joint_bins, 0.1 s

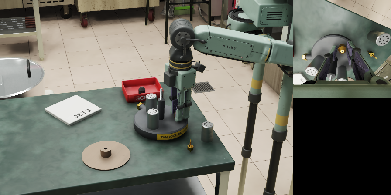R joints -104 104 73 105 71 102 149, 528 342 55, 0 0 -100, -43 90 0, 29. Torso joints 547. Base. Camera 784 1562 803, -11 -86 -49, -99 13 0

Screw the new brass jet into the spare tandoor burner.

126 133 131 128 124 124 105 62 127 128 128 128
